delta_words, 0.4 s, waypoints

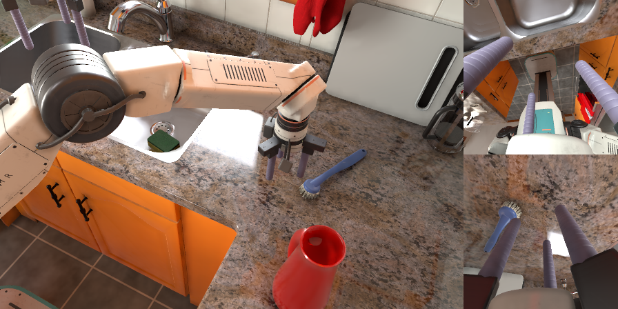R 157 707 555, 4 100 0, -81 3 -59, 68. L -347 485 726, 0 100 0, 90 0 -43, 116. Camera 1705, 4 77 64, 100 -5 0

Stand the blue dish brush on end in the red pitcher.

R right 50 down 20 near 20 tipaway 0 L right 0
